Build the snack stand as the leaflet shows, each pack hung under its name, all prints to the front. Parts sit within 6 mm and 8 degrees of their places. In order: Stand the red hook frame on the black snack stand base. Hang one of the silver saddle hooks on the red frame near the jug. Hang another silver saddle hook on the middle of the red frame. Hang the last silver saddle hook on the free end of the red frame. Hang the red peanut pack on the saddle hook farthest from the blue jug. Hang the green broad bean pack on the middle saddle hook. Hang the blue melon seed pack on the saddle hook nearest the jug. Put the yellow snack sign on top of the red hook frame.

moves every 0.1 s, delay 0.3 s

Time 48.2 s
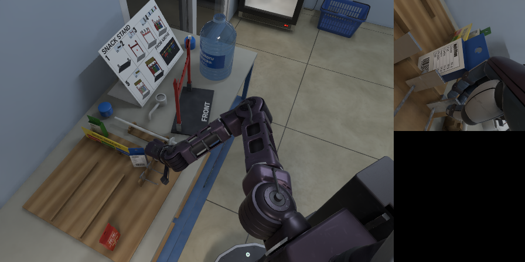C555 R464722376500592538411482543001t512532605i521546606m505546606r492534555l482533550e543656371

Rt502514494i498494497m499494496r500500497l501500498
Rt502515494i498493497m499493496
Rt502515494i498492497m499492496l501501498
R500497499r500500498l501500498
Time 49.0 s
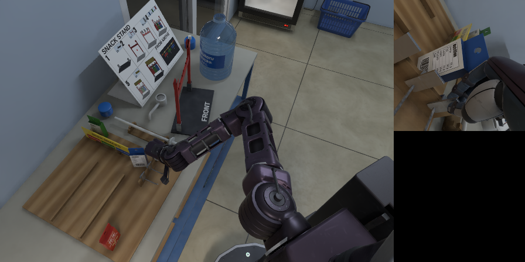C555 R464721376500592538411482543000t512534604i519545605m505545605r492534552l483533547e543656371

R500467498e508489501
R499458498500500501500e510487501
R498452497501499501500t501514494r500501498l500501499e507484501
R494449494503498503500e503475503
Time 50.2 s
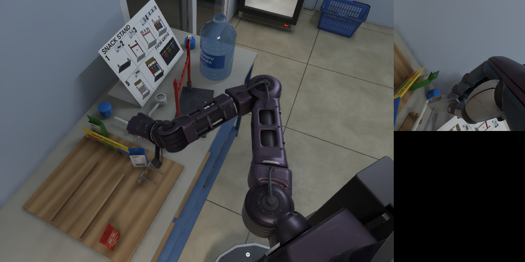C555 R455671367480586547412463529000t512534604i519545605m505545605r492535548l482534544e545635372

R484452483507493509500e490484498
R485456485506494508500e491485498
R487464487505495507500e492489499
R491476491503496505500
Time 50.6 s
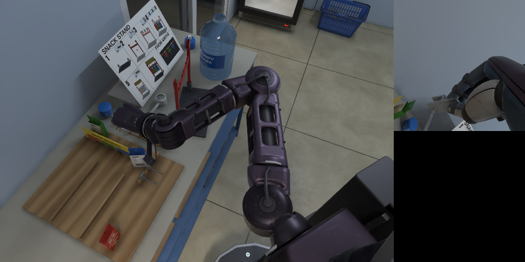C555 R448650361464577552415449516000t512534604i519545605m505545605r492535548l482534544e541628372

R496489495502498503500
hold
hold
hold
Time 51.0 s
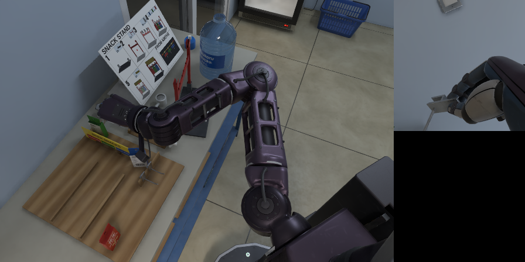C555 R444640357456572553418443509000t512534604i519545605m505545605r492535548l482534544e539625371

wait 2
B496497500
B488491500
B479485500
B471479500
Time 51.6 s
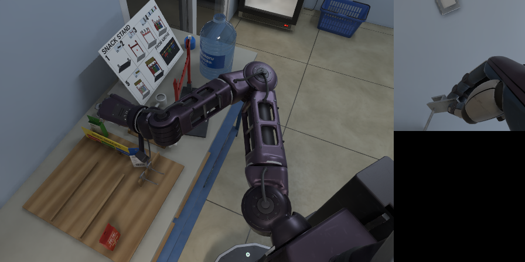C555 R444640357455572554419443509000t512534604i519545605m505545605r492535548l482534544e539625372

B463474500
B456469500
B451465500
B448462500
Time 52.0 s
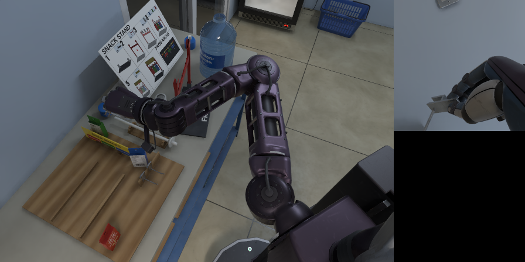C555 R449640368455572554418443509000t512534604i519545605m505545605r492535548l482534544e545625385

B445460500
R501499500t500513495i499493497r499501499l500501499 B445461500
B444461500
B445461500
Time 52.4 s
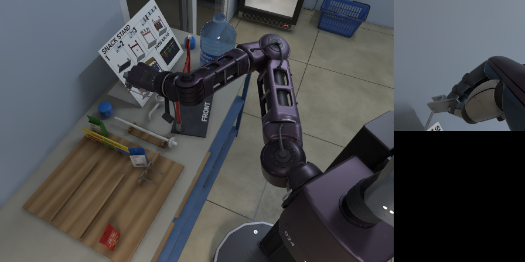C555 R462640395455572554419443509000t512534604i519545605m505545605r492535548l482534544e556625409

B449463499
B454467499
B459470500
B466476500
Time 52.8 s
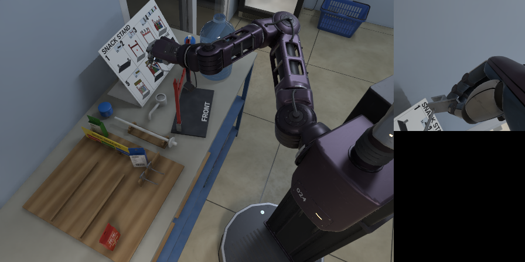C555 R473639418455572554419443509000t512534604i520544605m505545605r491536547l482535543e568625434

B473481500
B481487500
B491493500
hold
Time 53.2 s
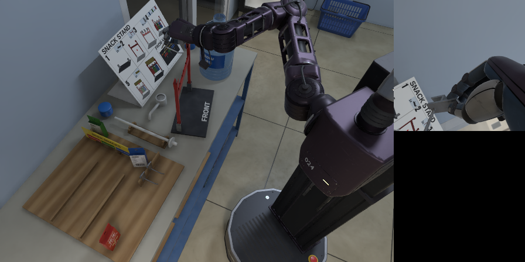C555 R482640438455572554419443509000t512534604i520544605m505545605r491536547l482535543e576625451

hold
hold
hold
R502501502500500499500
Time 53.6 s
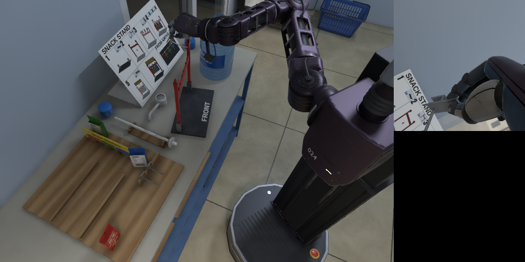C555 R483640440455572554419443509000t512534604i520544605m505545605r491536547l482535543e577625454

R503508507498500495500
R506517515495500490500
R510527525493500484500
R513533531492500481500
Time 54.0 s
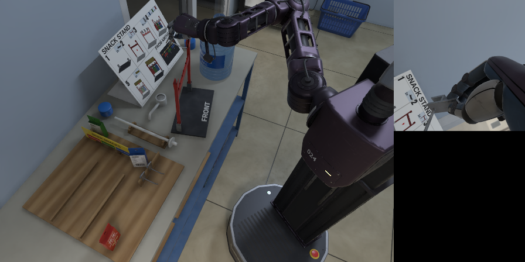C555 R484641441457573553417445509000t512534604i520544605m505545605r491536547l482535543e579625454

R513536533491500479500
R513536532491500480500
R510535525493500484500
R507533517495500489500
